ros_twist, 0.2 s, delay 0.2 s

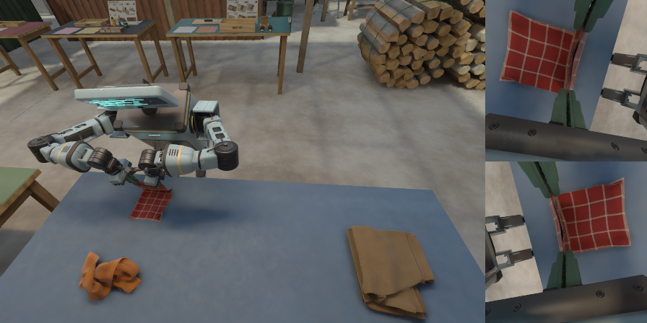R 387 -61 929, -21 23 -95, 98 0 -22, 2. L 386 49 922, -19 -21 -96, -98 0 19, 2. Base. Camera 998 541 1736, -69 -9 -72, -9 100 -4

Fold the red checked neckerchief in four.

right_twist: {linear: {x: 0.089, y: -0.001, z: -0.048}, angular: {x: -0.01, y: 0.48, z: 0.00}}
right_gripper: {position: 0.005}
left_twist: {linear: {x: 0.088, y: -0.001, z: -0.040}, angular: {x: 0.02, y: 0.48, z: -0.01}}
left_gripper: {position: 0.004}
cmd_vel: {linear: {x: 0.000, y: 0.000}, angular: {z: 0.00}}
